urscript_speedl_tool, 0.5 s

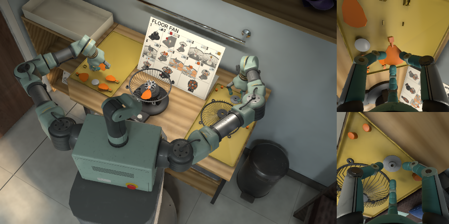R 427 1337 985, 0 100 0, 94 0 -34, 50, tips 0 -33 147, 29 16 146, -28 16 147. L -282 1291 1118, 17 93 32, -12 -31 95, 33, tips 0 25 146, 22 -12 146, -20 -12 146. Base. Camera 2167, 4 84 54, 100 -5 0

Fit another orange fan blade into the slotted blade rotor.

speedl(in_tool([0.000, 0.001, 0.000, 0.00, 0.00, 0.00]), a=5) # right
rq_move(165) # right
set_thumb([0.000, 0.000, 0.000]) # right
set_index([0.000, 0.000, 0.000]) # right
set_middle([0.000, 0.000, 0.000]) # right
speedl(in_tool([-0.247, -0.091, -0.123, 0.02, 0.02, -0.73]), a=5) # left
rq_move(222) # left
set_thumb([0.000, -0.008, -0.004]) # left
set_index([-0.010, 0.006, -0.010]) # left
set_middle([0.010, 0.004, -0.008]) # left
set_base([0.000, 0.000, 0.000])
